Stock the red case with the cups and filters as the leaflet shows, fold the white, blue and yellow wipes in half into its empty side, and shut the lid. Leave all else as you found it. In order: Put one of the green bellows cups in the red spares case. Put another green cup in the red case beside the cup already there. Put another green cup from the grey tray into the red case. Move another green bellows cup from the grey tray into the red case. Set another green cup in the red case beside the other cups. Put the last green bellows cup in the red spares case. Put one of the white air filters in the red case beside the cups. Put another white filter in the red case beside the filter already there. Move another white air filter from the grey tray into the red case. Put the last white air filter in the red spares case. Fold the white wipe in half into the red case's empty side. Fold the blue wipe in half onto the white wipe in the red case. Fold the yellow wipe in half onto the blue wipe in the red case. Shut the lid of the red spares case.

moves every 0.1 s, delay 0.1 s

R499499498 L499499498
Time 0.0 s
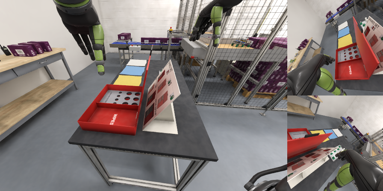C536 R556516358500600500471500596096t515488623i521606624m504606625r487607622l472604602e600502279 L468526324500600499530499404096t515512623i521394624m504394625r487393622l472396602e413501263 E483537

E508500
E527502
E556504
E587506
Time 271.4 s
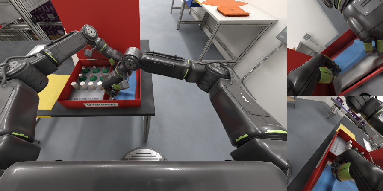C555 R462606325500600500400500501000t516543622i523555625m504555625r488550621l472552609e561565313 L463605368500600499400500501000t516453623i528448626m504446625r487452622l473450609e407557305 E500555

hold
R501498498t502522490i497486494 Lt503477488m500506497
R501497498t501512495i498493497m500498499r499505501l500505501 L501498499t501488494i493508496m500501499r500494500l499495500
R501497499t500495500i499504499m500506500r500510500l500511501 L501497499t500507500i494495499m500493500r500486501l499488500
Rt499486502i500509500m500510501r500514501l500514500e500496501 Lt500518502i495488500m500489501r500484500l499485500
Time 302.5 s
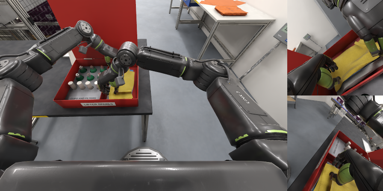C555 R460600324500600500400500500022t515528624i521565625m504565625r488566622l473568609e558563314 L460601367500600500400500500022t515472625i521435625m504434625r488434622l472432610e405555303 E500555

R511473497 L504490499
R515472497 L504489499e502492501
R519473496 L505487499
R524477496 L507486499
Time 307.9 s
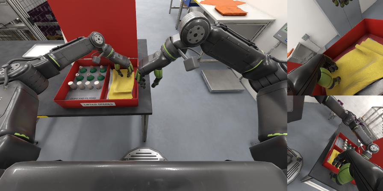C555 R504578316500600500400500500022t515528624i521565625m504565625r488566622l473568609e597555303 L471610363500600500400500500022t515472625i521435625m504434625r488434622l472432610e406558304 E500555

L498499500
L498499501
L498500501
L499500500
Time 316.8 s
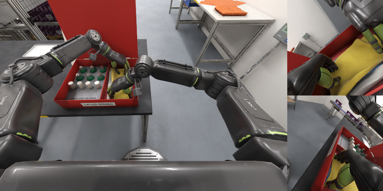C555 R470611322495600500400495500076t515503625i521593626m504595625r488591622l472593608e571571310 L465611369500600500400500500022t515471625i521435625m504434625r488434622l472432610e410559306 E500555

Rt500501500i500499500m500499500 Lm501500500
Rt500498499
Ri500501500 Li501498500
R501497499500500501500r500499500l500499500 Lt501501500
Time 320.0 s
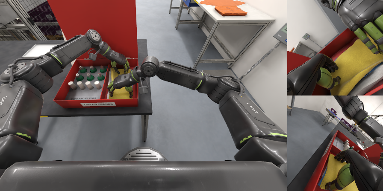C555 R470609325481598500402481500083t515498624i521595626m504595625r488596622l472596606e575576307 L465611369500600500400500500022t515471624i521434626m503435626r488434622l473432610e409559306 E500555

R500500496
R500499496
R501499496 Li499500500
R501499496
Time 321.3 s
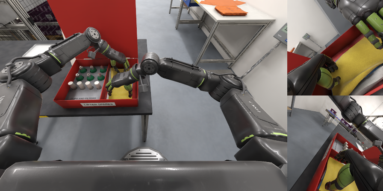C555 R470602323481598500402481500082t516499624i521595626m504595625r488596622l472596606e575574308 L465608369500600500400500500022t515471624i521434625m504435625r488434622l473432610e409558305 E500555

R506462496500500497500 L501481497e500489502
R513464495499501496500 L499474494e496484500
R520470493499502496500 L498469492
R529477492500504497500 L498469491
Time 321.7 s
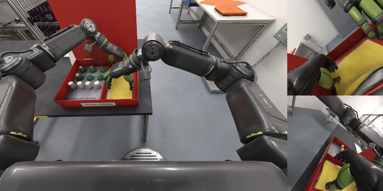C555 R474587322486599500401486502082t515499624i521595626m504595625r488596622l472596606e576563311 L464598368500600500400500500022t515471624i521434625m504435625r488434622l473432610e408553305 E500555

R535484491500506498500 L498472492
R538489491500507498500 L498475492500499500500
R538492491500508498500 L498478493500497500500
R538493491499509499500 L497481493500497500500
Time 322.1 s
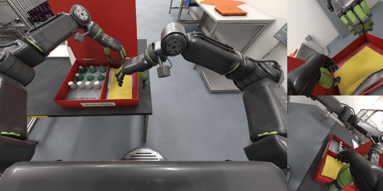C555 R489581319490599502401489511082t515499624i521595626m504595625r488596622l472596606e588558307 L463587365500600500400500499022t515471624i521434625m504435625r488434622l473432610e404548303 E500555

R539495491499509499500 L496483493500496500500
R539496491500509499500 L496484493500496500500
R539497491500509499500 L496485492500496500500
R539497491500509499500 L496486492500495500500
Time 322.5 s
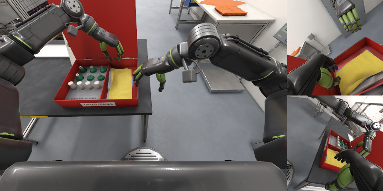C555 R506579315491600503404490525082t515499624i521595626m504595625r488596622l472596606e603557298 L461580362500600500400500493022t515471624i521434625m504435625r488434622l473432610e400545301 E500555

R538498492499509499500 L496487493500495500500
R536498492499509499500e530493467 L496488494500495500500
R532498493500507500500 L497490494500496500500e495492496
R526498494500506500500 L497492495500497500500
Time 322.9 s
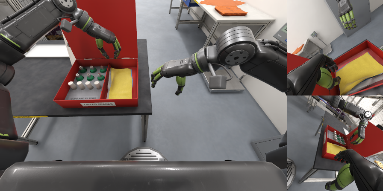C555 R522578312492600503408491538082t515499624i521595626m504595625r488596622l472596606e617555284 L460575360500600500401500486022t515471624i521434625m504435625r488434622l473432610e397543298 E500555

R518499495500504499500 L497494496500498500500
R509500498500502499500 L498497498
L499498499500499500500
hold
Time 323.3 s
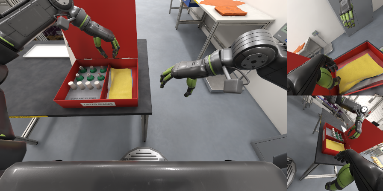C554 R529578311492600504410491542082t515499624i521595626m504595625r488596622l472596606e623554275 L459573359500600500401500483022t515471624i521434625m504435625r488434622l473432610e395541297 E500555

hold
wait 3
R499499499
hold
hold
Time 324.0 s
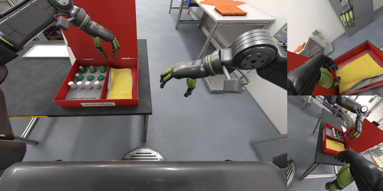C554 R529578311492600504410491542082t515499624i521595626m504595625r488596622l472596606e623554275 L459573359500600500402500483022t515471624i521434625m504435625r488434622l473432610e395541297 E500555

hold
E506491
E521470
E538446
E547434
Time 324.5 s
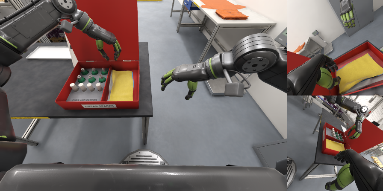C552 R531579310492600504411491544082t515499624i521595626m504595625r488596622l472596606e624554272 L462574359500600500401500485022t515471624i521434625m504435625r488434622l473432610e397542299 E501553

E540444
hold
hold
hold
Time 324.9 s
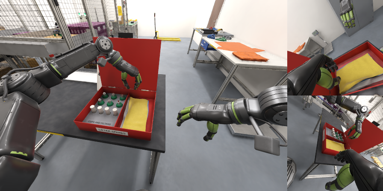C538 R544584300493600505420491559082t515499624i521595626m504595625r488596622l472596606e629559246 L485579361500600500400500503022t515471624i521434625m504435625r488434622l473432610e410547313 E511539

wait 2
R499499499
hold
L498496498500499499500t500513500i500488501m500487500r500490500l500489500
L496489497500496498500t500514500i500487501l500488500
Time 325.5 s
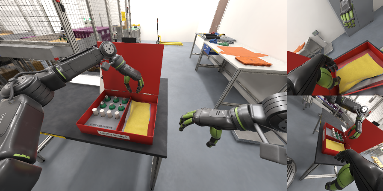C537 R545584299493600505421491560082t515499624i521595626m504595625r488596622l472596606e629560245 L487579361500600500400500504022t515472624i521434625m504435625r488434622l473432610e411547314 E512538

L493481496500492497500i500489500m500488500r500489500l500488499
L492476495500490496500r500493500
L490472495501488495500r500496500
L489468496501486495500
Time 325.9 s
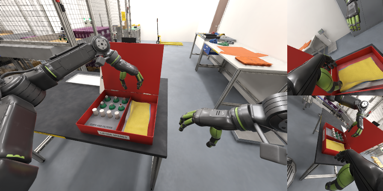C537 R545584299493600505421491560082t515499624i521595626m504595625r488596622l472596606e629560245 L484571359505600501400505492049t515485624i521421625m504421626r488421622l473418609e407546311 E512538

L490467497501484494500
L491467497501484494500e486486487
L491468498501484495500e487487487
L491468499502484495500e490488489
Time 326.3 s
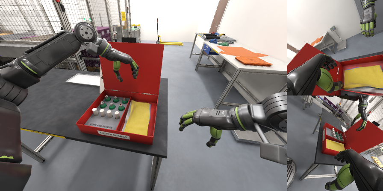C537 R545584299493600505421491560082t515499624i521595626m504595625r488596622l472596606e630560245 L480557359513599504406513469050t515485624i521421625m504421626r488420622l473418609e400541306 E512538

L493469499502484495500e492490491
L494471499502484496500e493490491
L495471499503484496500
L495473501503484497500
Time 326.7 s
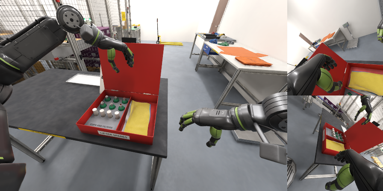C537 R545584300493600505421491560082t515499624i521595626m504595625r488596622l472596606e630560245 L477545359518598511418521447050t515485624i521421625m504421626r488420622l473418609e396536301 E512538

L496473503503484497500
L498474505502484497500
L499475508503484497500
L499475510504484497500
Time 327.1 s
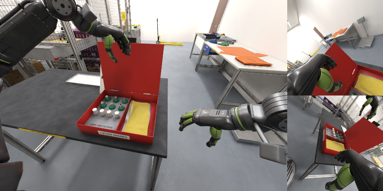C537 R545584300493600505421492560082t515499624i521595626m504595625r488596622l472596606e630560245 L476533362519596519434527430050t515485624i521421625m504421626r488420622l473418609e396531299 E512538

L500476511504484497500
L500477512504483498500
L501478514504484498500e513482501
L502478515504484498500
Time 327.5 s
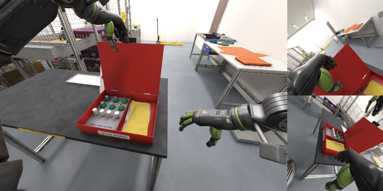C537 R545584300493600505421492560082t515499624i521595626m504595625r488596622l472596606e630560245 L476523368516594529454533418050t515485624i521421625m504421626r488420622l473418609e400526300 E512538

L503480516504485498500
L503483515504486499500
L503486513503488499500
L502489510503491499500
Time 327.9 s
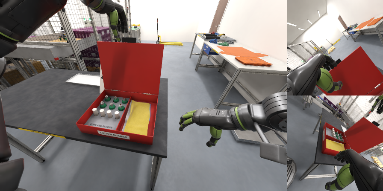C537 R545584300493600505421491560082t515499624i521595626m504595625r488596622l472596606e629560245 L477515375511592537474539412050t515485624i521421625m504421626r488420622l473418609e407518301 E512538

L501492506502494500500
hold
hold
hold
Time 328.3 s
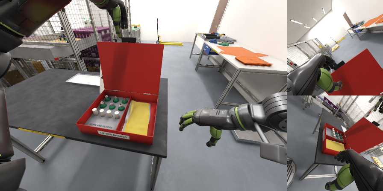C537 R545584300493600505421491560082t515499624i521595626m504595625r488596622l472596606e629560245 L477513378509592539480540411050t515485624i521421625m504421626r488420622l473418609e411516302 E512538

hold
hold
L500500500
hold
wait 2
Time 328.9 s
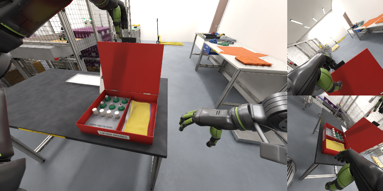C537 R545584300493600505421491560082t515499624i521595626m504595625r488596622l472596606e629560245 L477513378509592539480540411050t515485624i521421625m504421626r488420622l473418609e411516302 E512538

L500499506500499500500
L502500514
L504502519499499500500
L504502522498499500500
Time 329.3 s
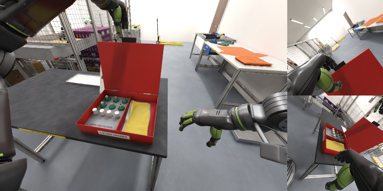C537 R545584300493600505421491560082t515499624i521595626m504595625r488596622l472596606e629560245 L477513382508592539481540410050t515485624i521421625m504421626r488420622l473418609e413516304 E512538

L504503523498499501500
L504504522498499501500
L504506521498499500500
L504506522498499500500e521500507
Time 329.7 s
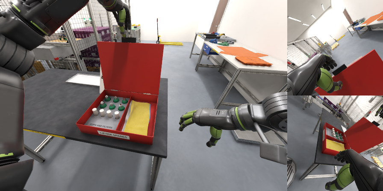C537 R545584299493600505421491560082t515499624i521595626m504595625r488596622l472596606e629560245 L479515391507593536482537409050t515485624i521421625m504421626r488420622l473418609e421516307 E512538

L504508522497500501500e523500507
L504510520497500501500
L503514515497500500500
L501516509497500500500
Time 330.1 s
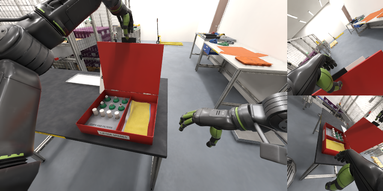C537 R545584299493600505421491560082t515499624i521595626m504595625r488596622l472596606e629560245 L481519401506595531482532407050t515485624i521421625m504421626r488420622l473418609e430517311 E512538

L500515504
L499510501
L498505499
L499501498
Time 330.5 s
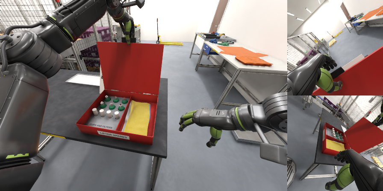C537 R545584299493600505421491560082t515499624i521595626m504595625r488596622l472596606e629560245 L482526404506596529482529406050t515485624i521421625m504421626r488420622l473418609e432520313 E512538

hold
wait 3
L499498499
hold
hold
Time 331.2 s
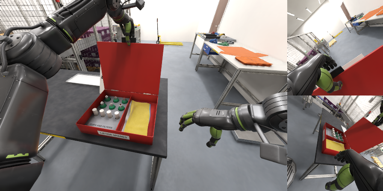C537 R545584299493600505421491560082t515499624i521595626m504595625r488596622l472596606e629560245 L482526404506596529482529406050t515485624i521421625m504421626r488420622l473418609e431520313 E512538

L499498498
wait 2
Lt500494500i500505500m500505500r500505500l500506500
hold
Li500505500m500505500r500505500l500506500
Lt500496500i500505500m500505500r500505500l500506500
